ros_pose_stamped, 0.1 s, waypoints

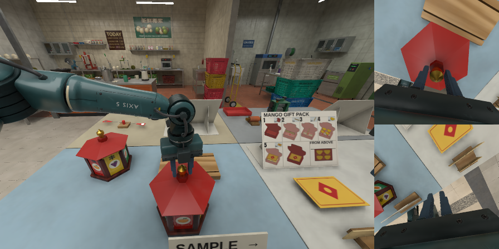R 270 -422 317, 0 0 -100, -39 -92 0, 16. L 395 -3 209, -1 -1 -100, 16 -99 0, 39. Base. Camera 120 -4 528, 87 -4 -48, -5 -100 0
right_pose: {position: {x: 0.2703, y: -0.4224, z: 0.3168}, orientation: {x: -0.980, y: 0.198, z: 0.003, w: 0.001}}
right_gripper: {position: 0.0159}
left_pose: {position: {x: 0.3947, y: -0.0028, z: 0.2089}, orientation: {x: 0.997, y: 0.082, z: -0.004, w: 0.002}}
left_gripper: {position: 0.0389}
base: {forward: 0.0000, left: 0.0000, turn_left: 0.000}

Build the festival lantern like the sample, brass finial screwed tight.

right_pose: {position: {x: 0.2700, y: -0.4219, z: 0.3174}, orientation: {x: -0.981, y: 0.194, z: 0.001, w: -0.001}}
left_pose: {position: {x: 0.3949, y: -0.0029, z: 0.2088}, orientation: {x: 0.910, y: 0.415, z: -0.002, w: -0.001}}
base: {forward: 0.0006, left: 0.0000, turn_left: 0.000}
